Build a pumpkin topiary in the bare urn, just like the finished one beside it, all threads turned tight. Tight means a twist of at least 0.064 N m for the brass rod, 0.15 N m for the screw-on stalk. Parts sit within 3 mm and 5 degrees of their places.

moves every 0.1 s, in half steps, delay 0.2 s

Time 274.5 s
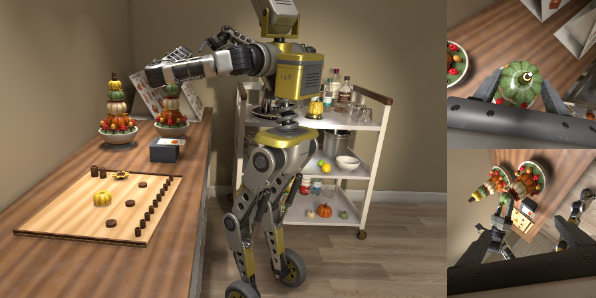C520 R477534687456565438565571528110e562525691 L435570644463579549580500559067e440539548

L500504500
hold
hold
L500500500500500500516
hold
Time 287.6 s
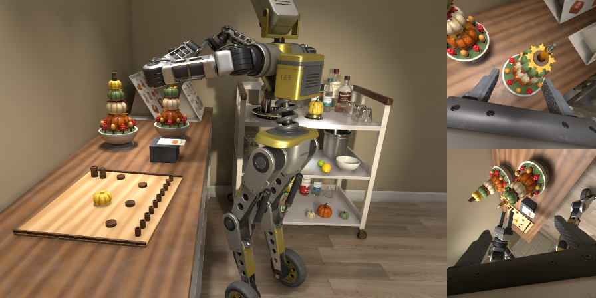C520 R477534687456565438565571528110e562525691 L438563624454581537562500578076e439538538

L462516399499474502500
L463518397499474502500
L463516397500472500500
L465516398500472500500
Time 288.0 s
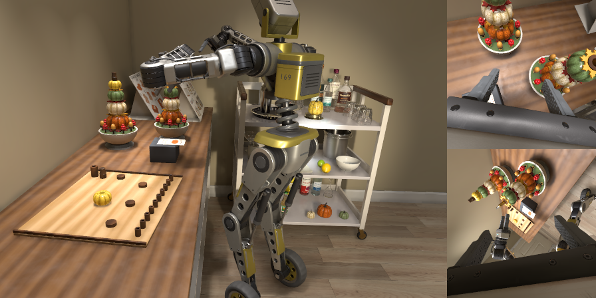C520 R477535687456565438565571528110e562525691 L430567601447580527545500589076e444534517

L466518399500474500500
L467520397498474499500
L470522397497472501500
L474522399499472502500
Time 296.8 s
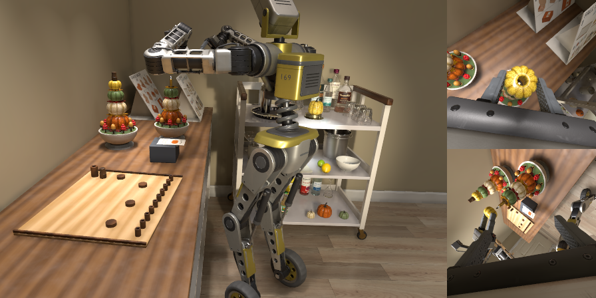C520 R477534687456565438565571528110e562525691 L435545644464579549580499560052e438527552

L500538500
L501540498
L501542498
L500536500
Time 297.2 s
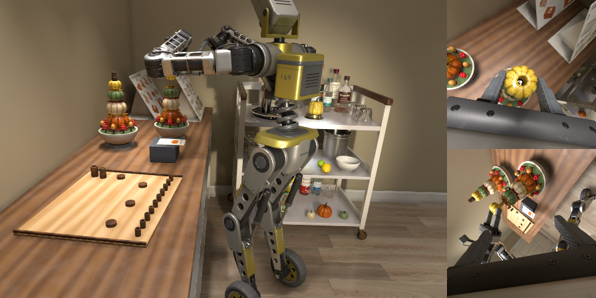C520 R477534687456565438565571528110e562525691 L435553644464579549580499560052e439531550

L500528500
L500514500
hold
L500500500
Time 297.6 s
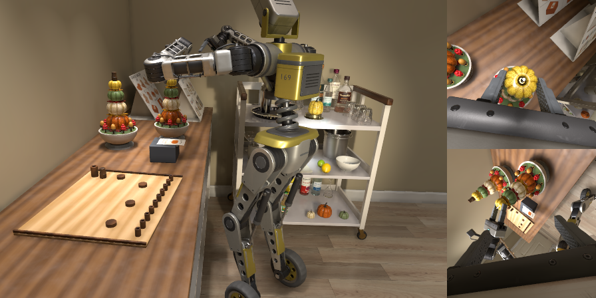C520 R477534687456565438565571528110e562525691 L435559644464579549580499560052e439534549

hold
L500500500500500500516
hold
hold
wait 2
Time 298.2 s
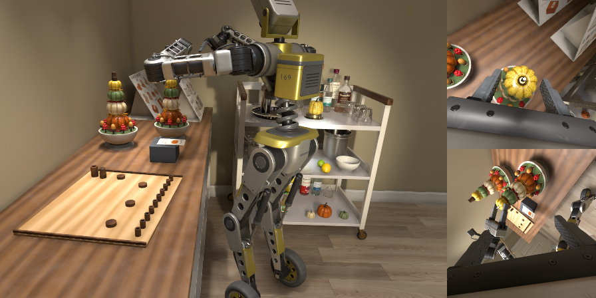C520 R477534687456565438565571528110e562525691 L435559644464579549580499560068e439534549

hold
L509494489
L518490473e498488480
L522490450499498497500
L519496428499494495500
L497514415496488491500
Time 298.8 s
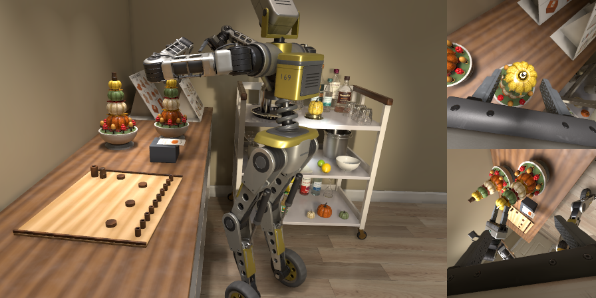C520 R477534687456565438565571528110e562525691 L438558640464579549580499560068e438532544

L474532410493482489500
L463542409492478486500
L461542408492478486500
L461542408492480486500
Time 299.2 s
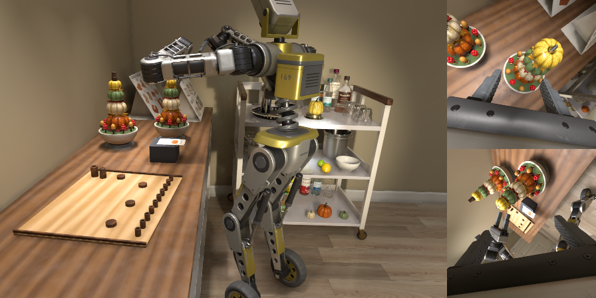C520 R477534687456565438565571528110e562525691 L436562621465583543573496568068e440533527

L461542408494480487500
L461542408494480487500
L463540409492480486500
L463540409492478486500
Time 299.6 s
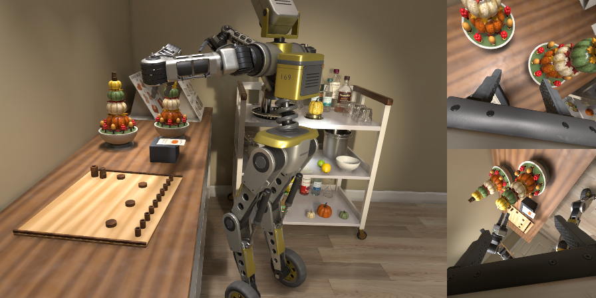C520 R477534687456565438565571528110e562525691 L427572601468589533561493579068e447530509

L463542409494478487497
L462542406494478487500
L462540406492480486497
L463540409492480486500
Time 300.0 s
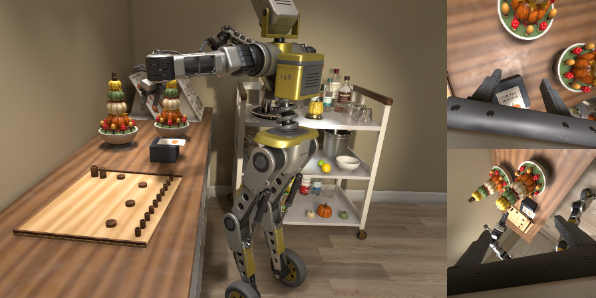C520 R477534687456565438565571528110e562525691 L419581580473593524546491588065e454526497

L465540410494480487495
L463540409494478487500
L463540409492478486496
L463542409494482487500
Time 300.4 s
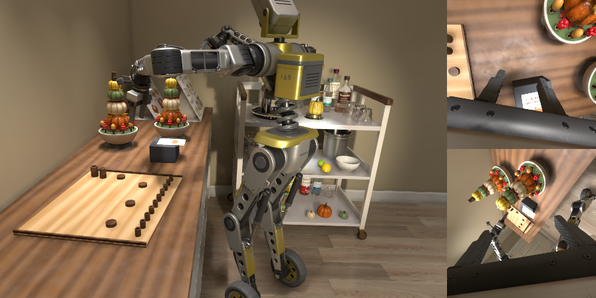C520 R477534687456565438565571528110e562525691 L411589560480597515531492595057e459522491

L465542410495484488497
L465542410494484490500
L465544413494482490496
L465550417493482489500
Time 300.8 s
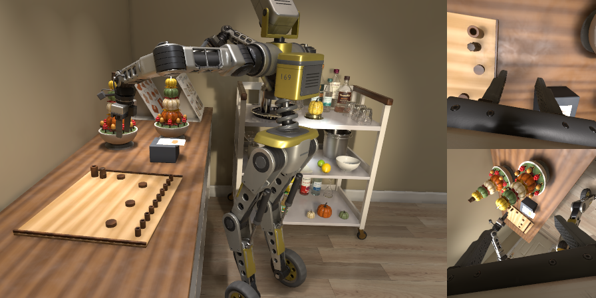C520 R477534687456565438565571528110e562525691 L402599540488599508517494598050e460521490

L468552421491480488496
L476552435493482489500
L483546453494484490500
L490538473497490494500
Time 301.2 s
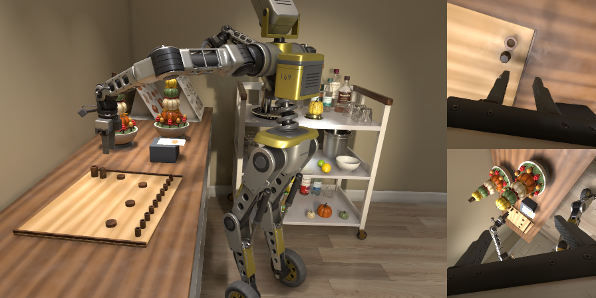C520 R477534687456565438565571528110e562525691 L395610522496600502502498600042e456526494

L495528488
L498514496
L498504499
hold
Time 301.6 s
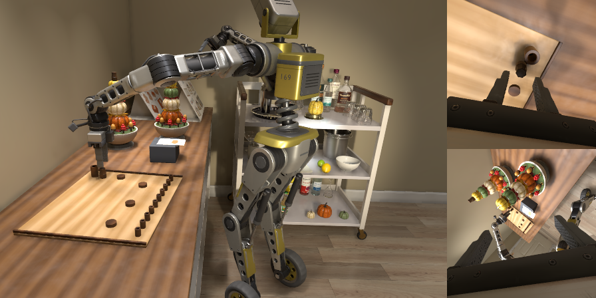C520 R477534687456565438565571528110e562525691 L393617517501600500496500600042e454530497

hold
L500510500
L498524499
L497536501
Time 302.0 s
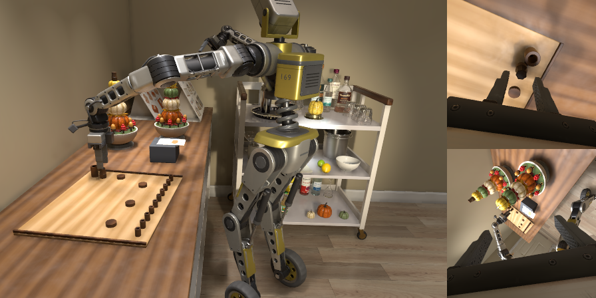C520 R477534687456565438565571528110e562525691 L393618516500600500496500600042e454530497

L496542500
L498536499
L501524498
L500512500
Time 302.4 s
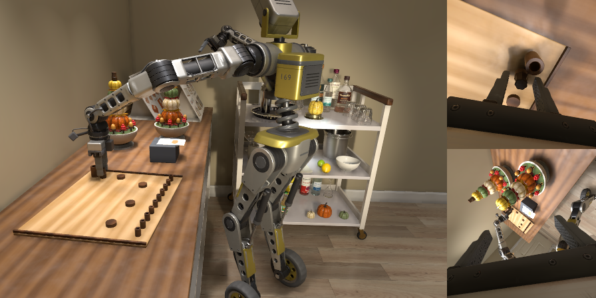C520 R477535687456565438565571528110e562525691 L393626516500600500496500600042e452535500

hold
hold
L500500500500500500476
hold
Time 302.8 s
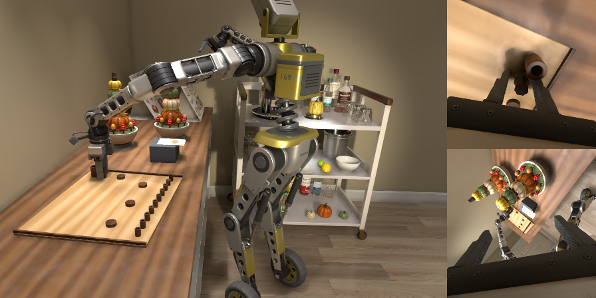C520 R477534687456565438565571528110e562525691 L393628516500600500496500600042e452536501

hold
hold
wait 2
L501484503500498500500
L501468510500496500500
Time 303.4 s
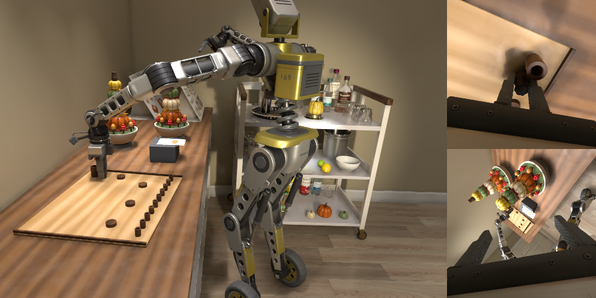C520 R477534687456565438565571528110e562525691 L393628516500600500496500600023e452536501

L506452534500490500500
L511444560500484500500
L515440578500482500500
L517442586500484500500
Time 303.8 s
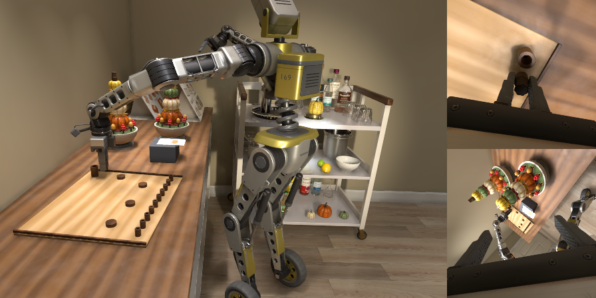C520 R477534687456565438565571528110e562525691 L394618524500600500489500599023e453531498

L516442591500488500500
L516442591501490498500
L516444591501488498500
L517446593500486500500
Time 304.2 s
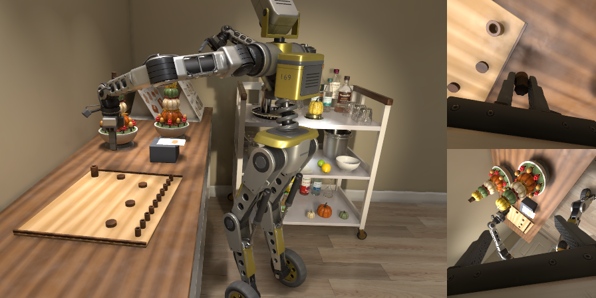C520 R477534687456565438565571528110e562525691 L398605543500600500479500598023e452530500

L520446593500486500500
L521444591500484500500
L523444592500484500500e474504548
L525446591501484498500
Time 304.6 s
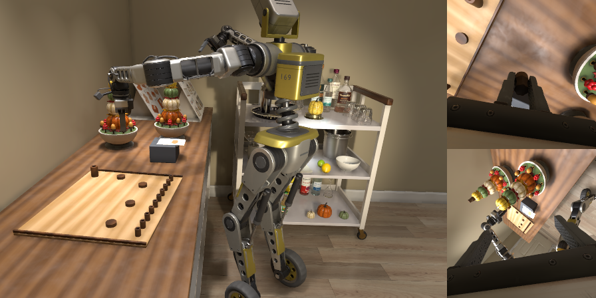C520 R477534687456565438565571528110e562525691 L402593563500600500468500595023e447533508

L526446590501484498500
L527444588500484500500
L529444589500484500500
L532446588500484500500
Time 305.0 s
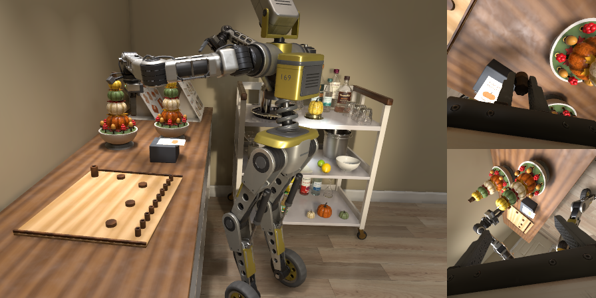C520 R477534687456565438565571528110e562525691 L408581583500600500456500590023e442533520

L535446587500484500500
L537444587500484500500
L538444585500484500500e492472574
L541446584500486500500e495456571
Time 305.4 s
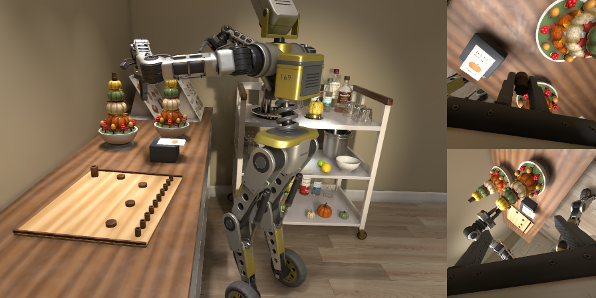C520 R477534687456565438565571528110e562525691 L415568603500600500446500584023e439532537

L541446584503488499500e498446571
L541446584503490499500e506442573
L541446584500490500500e514448575
L542450583500488500500e520446577
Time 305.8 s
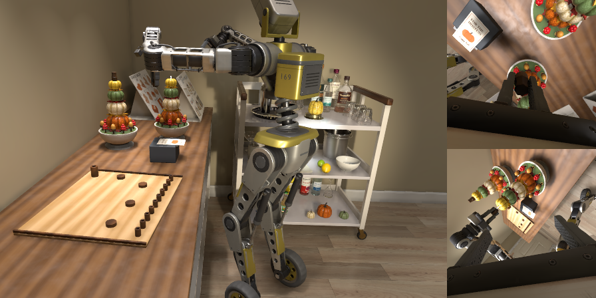C520 R477535687456565438565571528110e562525691 L424556621500600500438500578023e439521553

L537458575500486500500e524458570
L531464562502484501500e523472560
L521482540502486501500
L510494522502490501500
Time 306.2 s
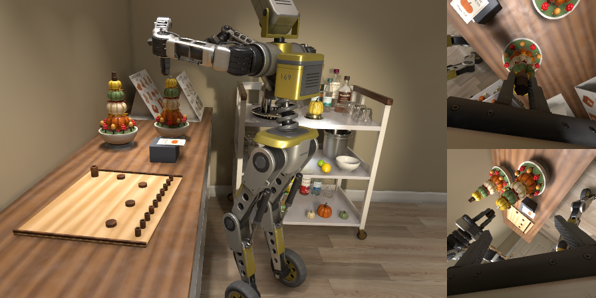C520 R477534687456565438565571528110e562525691 L433547638500600500430500571023e444512569

hold
hold
hold
L505508507
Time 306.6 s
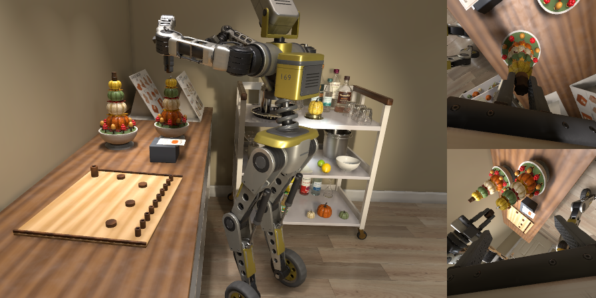C520 R477534687456565438565571528110e562525691 L434546641500600501427499568023e445511572

L509514512
L509518512
L505516507
L502516504
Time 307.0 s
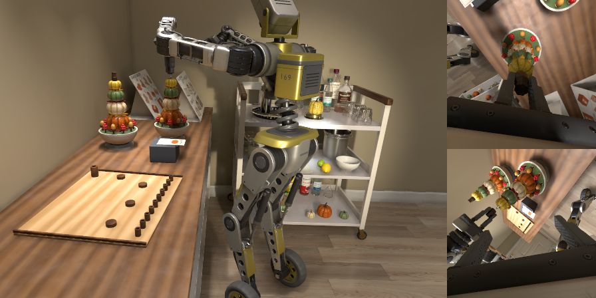C520 R477535687456565438565571528110e562525691 L435548643500600500427500568023e445512573

L502516501
L500514500
L498512499
L500508500
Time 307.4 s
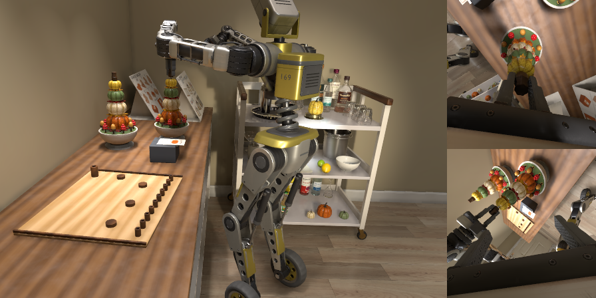C520 R477534687456565438565571528110e562525691 L436552643500600501427499568023e445514573

hold
hold
L500502500500542500500
L500504500500586500500
L498504499500602500500e499498497
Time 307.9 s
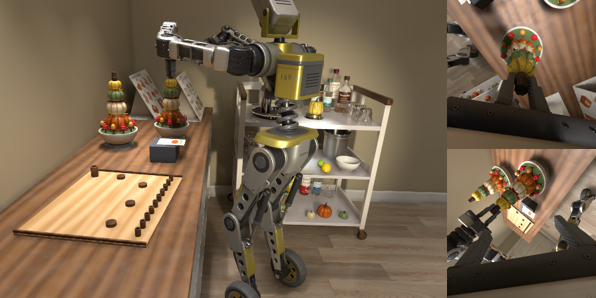C520 R477534687456565438565571528110e562525691 L436552643500600500429500571023e445515573

L498504499500602500500
L500504500499602502500
L500504500499602502500
L500504500500604500500e499498502
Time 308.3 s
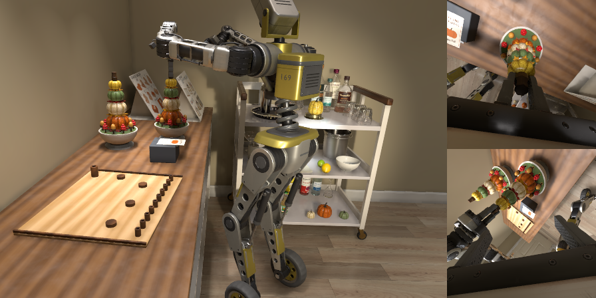C520 R477534687455565438565571528110e562525691 L436552643500600501498499600023e445515573

L498504499500604500500
L498504499499602502500
L500504500499602502500
L500504500497604501500
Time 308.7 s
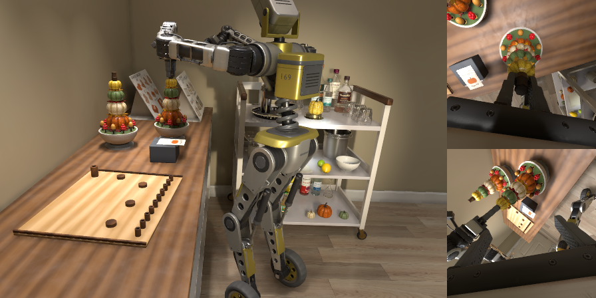C520 R477534687456565438565571528110e562525691 L436552643500600501569499573023e444515573

L498504499497604501500e502494501
L498504499499602502500
L498504499500602500500
L498504499499602502500
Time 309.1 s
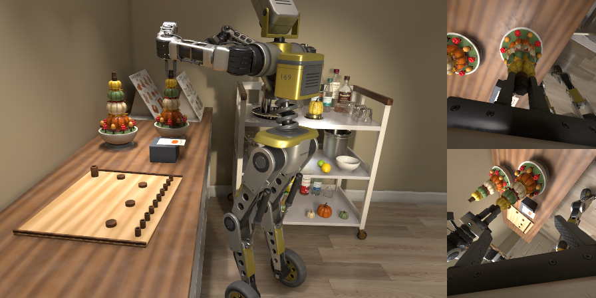C520 R477535687455565438565571528110e562525691 L436553643500600501600500503023e445514573

L498504499499602502500
L498504499499604502500
L498504499499604502500e499496497
L498504499499602502500
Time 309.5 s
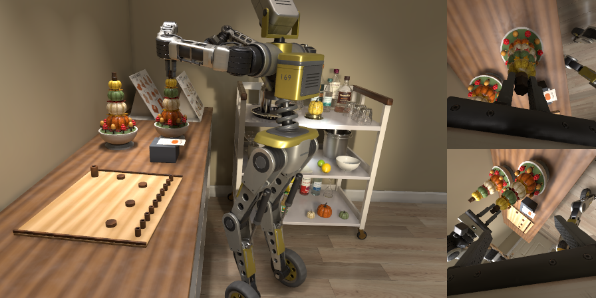C520 R477534687455565438565571528110e562525691 L436553643500600501574501432023e445515573

L498504499499602502500
L498504499500602500500
L498504499500602500500
L498504499499602502500e500494500
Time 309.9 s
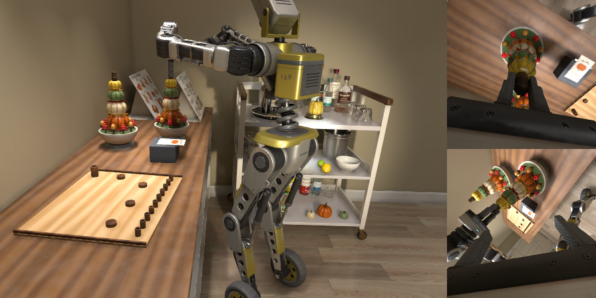C520 R477534687456565438565571528110e562525691 L436553643500600501505501400023e445515573

L498504499499604502500
L498504499499604502500
L497504501499596502500
L497504501500558500500
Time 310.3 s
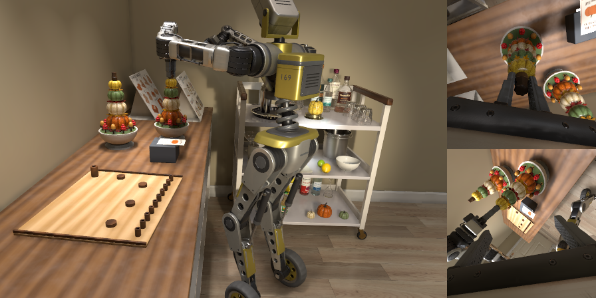C520 R477534687455565438565571528110e562525691 L436553643500600501433500426023e445515573

L498504499498520499510
hold
L499502502500500500500
hold
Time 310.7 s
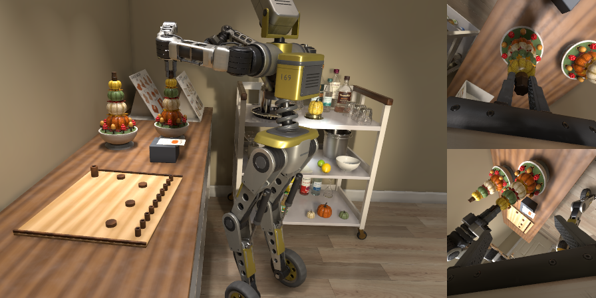C520 R477534687456565438565571528110e562525691 L436553643500600500411500455033e445515573

hold
hold
L500500500500454500500
L501500498500406500500e499496497
L501500498500390500500
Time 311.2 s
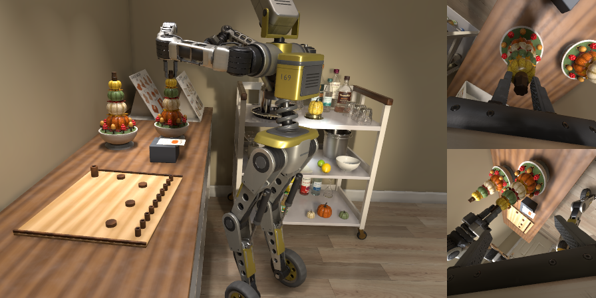C520 R477534687456565438565571528110e562525691 L436553643500600501413500451033e445515573

L500500500500390500500
L500500500501390498500
L500500500501390498500e499496497
L498500499500390500500
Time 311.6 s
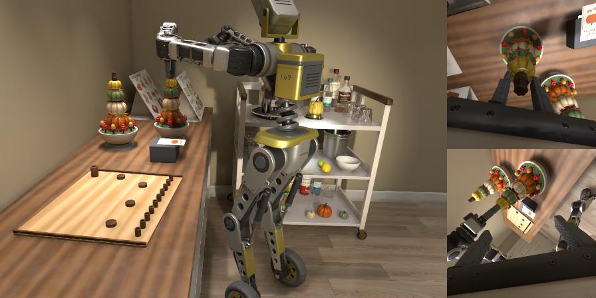C520 R477534687456565438565571528110e562525691 L436553643500600500477500403033e445515573

L500500500500390500500
L502500501500390500500
L500500500500390500500e501496503
L500500500501390498500
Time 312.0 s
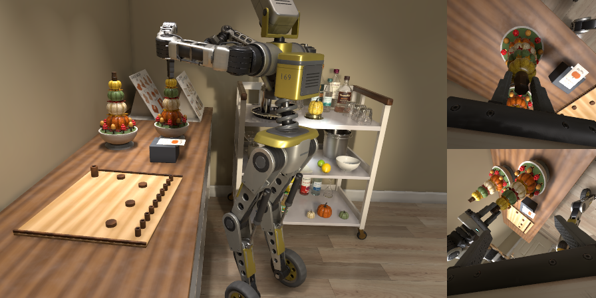C520 R477534687456565438565571528110e562525691 L436553643500600501557501418033e445515573

L500498500501390498500
L500500500500390500500
L500500500500390500500e500498500
L500500500501388498500
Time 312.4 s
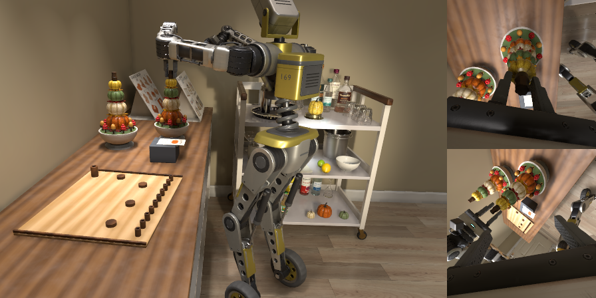C520 R477534687456565438565571528110e562525691 L436553643500600501599500487033e445515573

L500500500501388498500
L500502500500390500500e501496503
L500500500500390500500
L500498500501390498500
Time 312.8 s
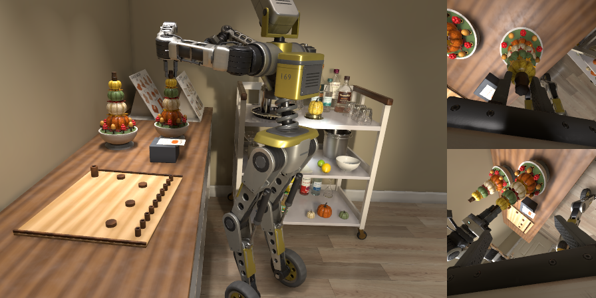C520 R477535687456565438565571528110e562525691 L436553643500600501576500565033e445515573

L500500500501390498500
L500500500500390500500e501496503
L500500500500390500500
L500498500501390498500
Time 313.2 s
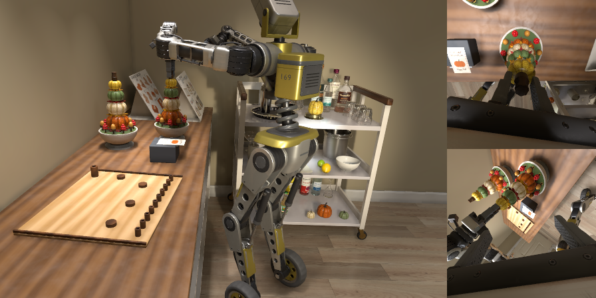C520 R477534687456565438565571528110e562525691 L436553643500600500502500600033e445515573

L500500500501390498500e499496497
L500500500500390500500
L500500500500396500500
L500500500500436500500
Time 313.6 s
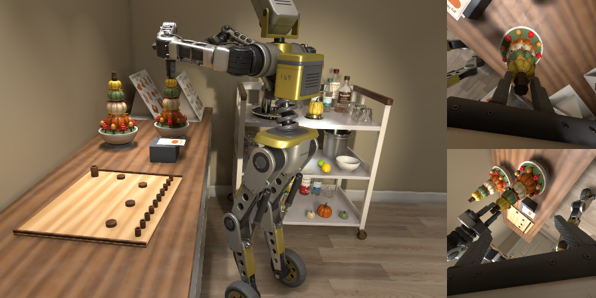C520 R477534687456565438565571528110e562525691 L436553643500600500427500569033e445514573

L500500500500478500500
hold
L500500500500500500485
hold
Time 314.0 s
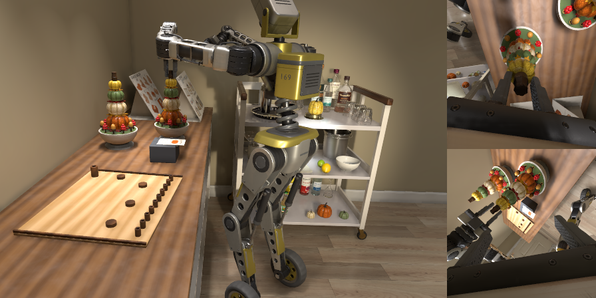C520 R477535687456565438565571528110e562525691 L436553643500600500406500535033e445515573

hold
hold
L500500500500508500500
L500500500500546500500
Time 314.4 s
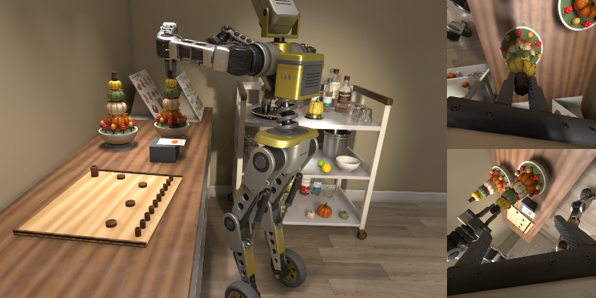C520 R477534687456565438565571528110e562525691 L436553643500600500406500535023e445515573

L498500499500588500500
L500500500500608500500e500496496
L500500500499610502500
L500500500499610502500
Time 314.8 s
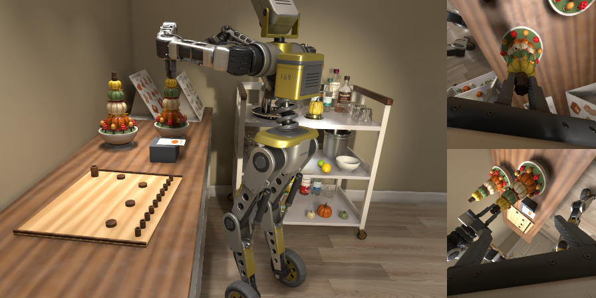C520 R477535687456565438565571528110e562525691 L436553643500600501431500572023e445514573

L500500500500610500500
L500500500500610500500
L500500500500610500500e500496500
L500500500499612502500
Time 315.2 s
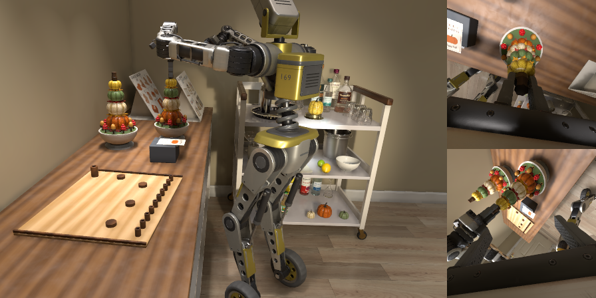C520 R477534687456565438565571528110e562525691 L436553643500600501507499600023e445515573

L498500499499612502500
L498500499500610500500
L500500500500610500500e500496500
L500500500499610502500
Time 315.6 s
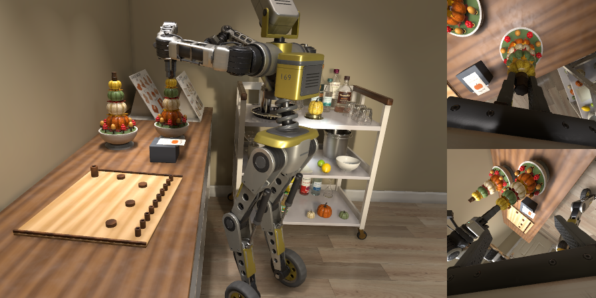C520 R477534687456565438565571528110e562525691 L436553643500600501579500561023e445515573

L498500499499610502500
L498500499499610502500
L498500499499610502500
L498500499499610502500e500496496
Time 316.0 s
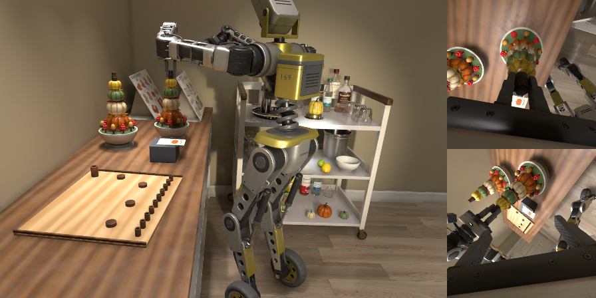C520 R477535687456565438565571528110e562525691 L436553643500600501598500482023e445515573

L498500499499610502500
L498502499500610500500
L498502499500610500500
L498502499499612502500e500496500
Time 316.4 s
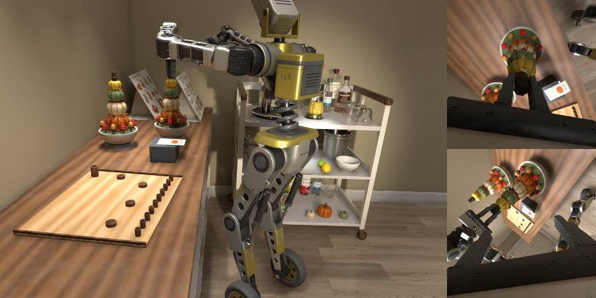C520 R477534687455565438565571528110e562525691 L436553643500600500553500415023e445515573

L498502499499612502500
L498502499500610500500
L498502499500610500500
L498502499500610500500e500494500
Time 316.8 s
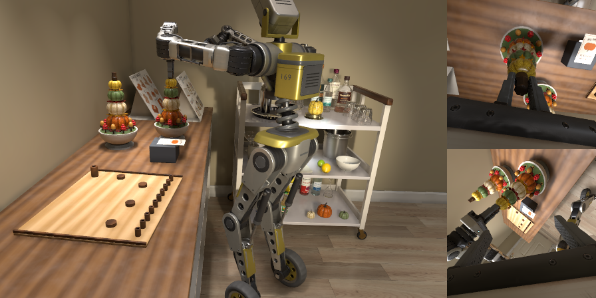C520 R477534687455565438565571528110e562525691 L436553643500600500471500404023e445515573

L498502499499602502500
L498502499499564502500
L497502501500524500510
hold
